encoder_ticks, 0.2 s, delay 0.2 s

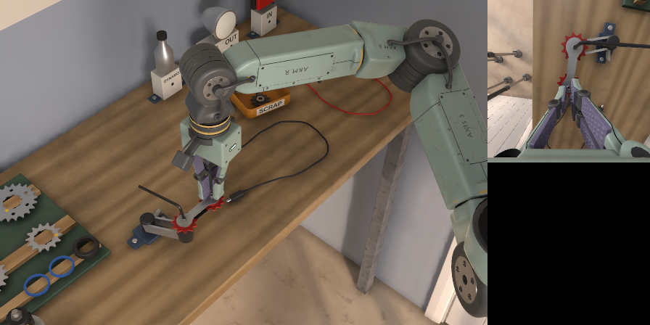R joints 58 113 -78 101 -65 96 -32, 697 -26 102, 0 0 -100, 98 -20 0, 7. Torso joints 547. Camera 360 633 940, 27 -63 -72, -92 -39 0
2713,3332,1159,3197,1307,3143,1684,7,547

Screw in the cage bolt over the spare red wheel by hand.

2715,3339,1156,3205,1317,3140,2297,0,547
